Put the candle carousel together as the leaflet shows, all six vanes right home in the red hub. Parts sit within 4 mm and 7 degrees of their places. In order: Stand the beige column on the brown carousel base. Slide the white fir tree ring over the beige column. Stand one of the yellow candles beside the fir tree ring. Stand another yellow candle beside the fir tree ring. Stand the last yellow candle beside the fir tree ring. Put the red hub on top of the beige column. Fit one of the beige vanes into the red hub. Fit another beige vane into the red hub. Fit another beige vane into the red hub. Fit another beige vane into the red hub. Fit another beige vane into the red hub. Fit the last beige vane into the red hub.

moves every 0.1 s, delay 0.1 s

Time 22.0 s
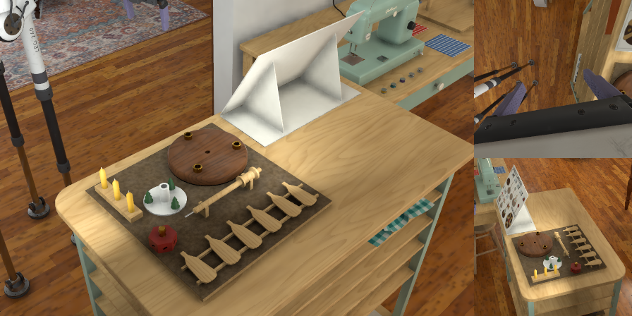C539 R439675612505599515587503450110e382635675

hold
R501499498501502499500
R502497495501505497500e505506500
R505495490503510492500e506505499
R508493484504515488500e505500497
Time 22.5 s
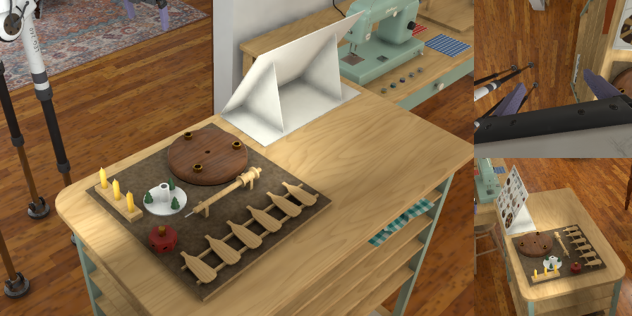C539 R439674611509598516584501446110e383635674

R511489478506521484500e504495494
R512486474508525481500e508501495
R513484471508527479500
R514484470507527479500
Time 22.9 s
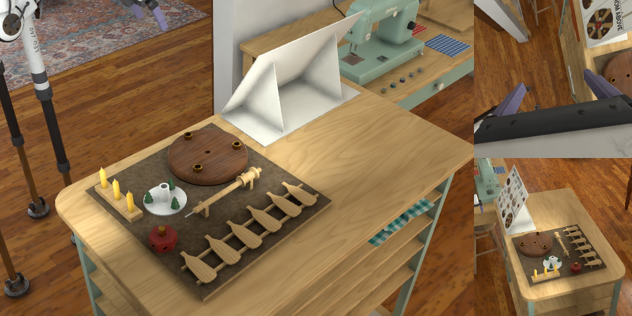C539 R444669601538591517561489421110e385635673

R514484470508527479500
R513483468508528479500
R512483467508528479500e500504501
R511482467508527479500e499505503
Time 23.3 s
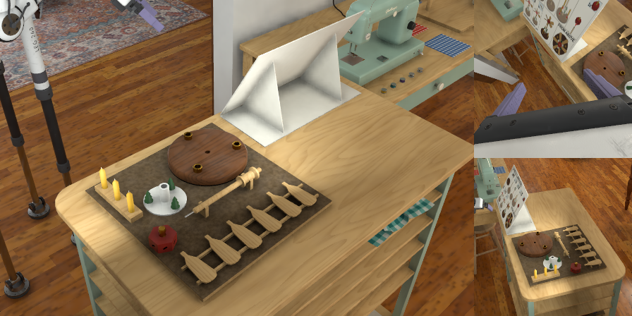C539 R449662587569572504520487403110e388637672

R509483470507525481500e500508504
R508486473506523483500e500511506
R506490480505518487500
R504493487503511491500
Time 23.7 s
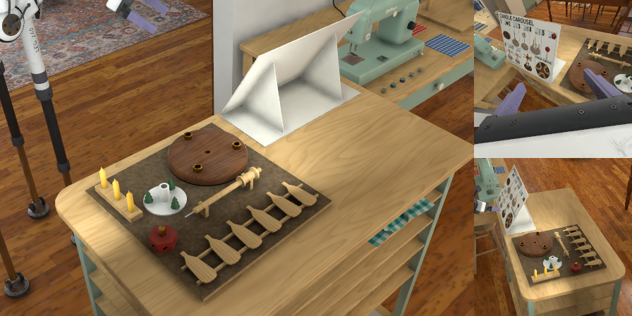C539 R453655575584552483482497402110e388639673

R502496493501506495500
hold
hold
R500500498500501500460
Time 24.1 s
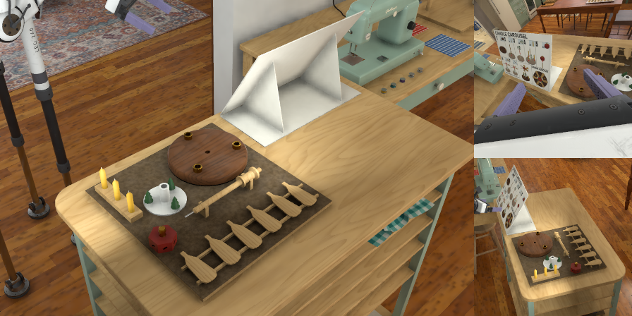C539 R454654572585547478474500403110e388642674

R500499488499504499460
R500498476498509498460
R499496462498514497500
R498494452496519495460
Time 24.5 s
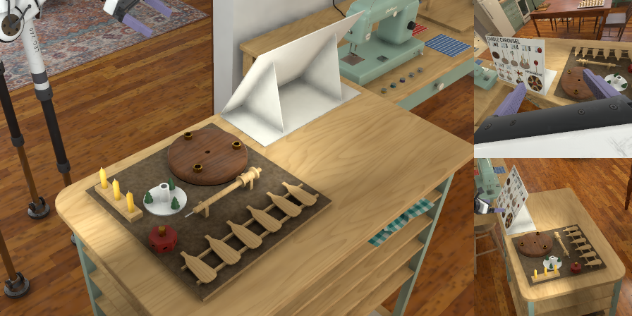C539 R453653565584545469466499406100e390643672

R496491444494521493460
R494488441493522491460e524516482
R491484441492522490466
R488482442491522489500
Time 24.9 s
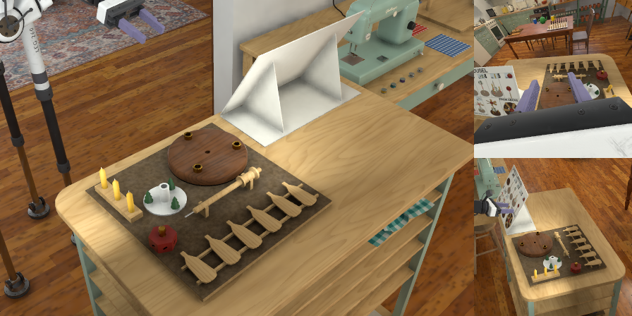C539 R451649541574533441439498421047e400649665

R485480444490522488500
R483480446490522487500
R480480448490521486500
R477480449490521485500
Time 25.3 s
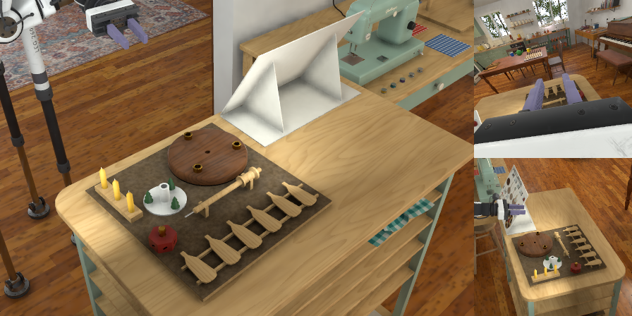C539 R444640518555511417417501445035e410657655

R474481452489522484500
R472483455489522483500
R469489458491522482500
R468498459494522481500
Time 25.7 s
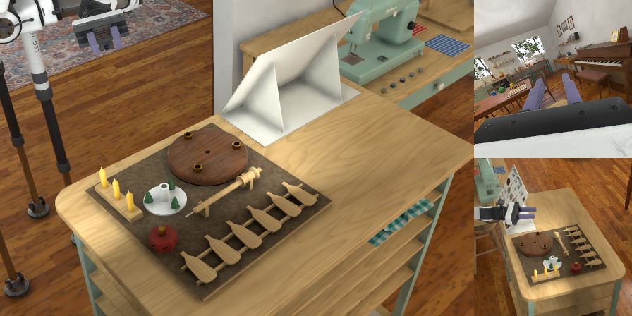C539 R433633498526488404405516472035e419667642

R470512461500520480500
R474526463506518480500
R482539465511514481500
R492547468514510482500
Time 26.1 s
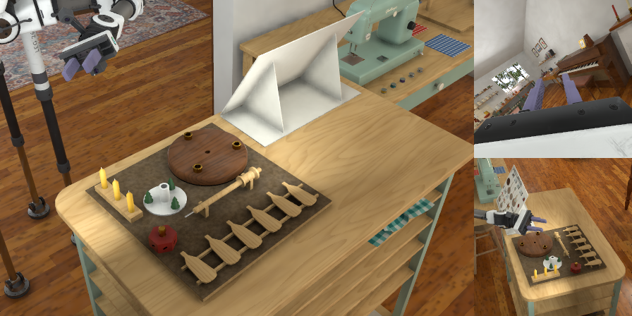C539 R420640481494488401410544500035e422663631

R503552471517505483500
R513553474518501483500
R521552477518498484500
R528551479518495484500
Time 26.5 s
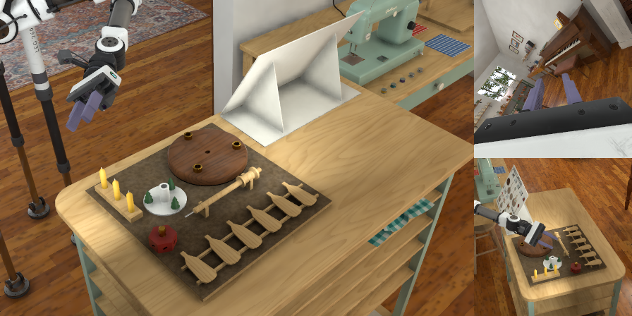C539 R422662469488514402424563518035e421645618

R534549483518493485500
R536544487517492486500
R528530493513493489500
R517516497508495493500
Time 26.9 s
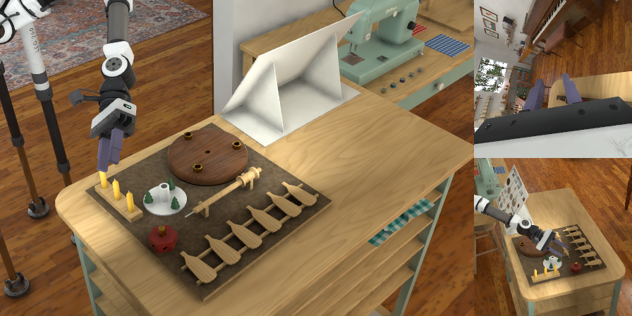C539 R436682462503539408437572528035e417632602

R511510499505496496500
R510509499505497497500
R511510499505497497500
R511509498505497496500e497497490
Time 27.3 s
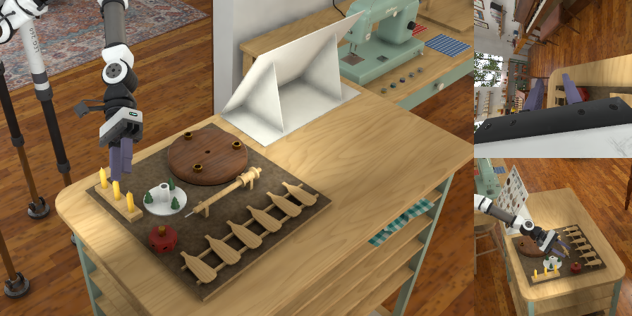C539 R441687461510545411440574531035e413626595

R510509498504497496500e499500492
R512510499505497496500e499501491
R512510499505497496500e499501491
R512510500506497496500e498500491
